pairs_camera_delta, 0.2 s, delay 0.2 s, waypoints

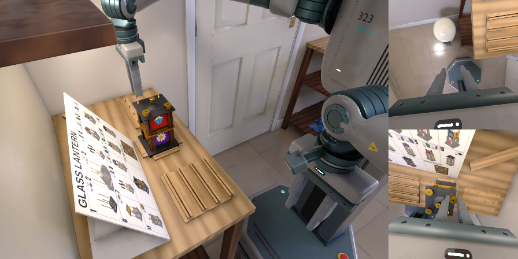R -190 -131 769, 1 75 66, -51 -57 65, 23. L 226 173 485, 1 75 66, -50 -57 65, 46. Base. Camera 630, -1 -75 -66

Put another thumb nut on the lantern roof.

R: position x=-2 y=+16 z=+0 rotation rx=-0.3 ry=-0.3 rz=+0.3 grip=-10 | L: position x=+1 y=+0 z=+0 rotation rx=-0.1 ry=-0.2 rz=+0.6 | base forward=+0 left=+0 turn_left=+0.0
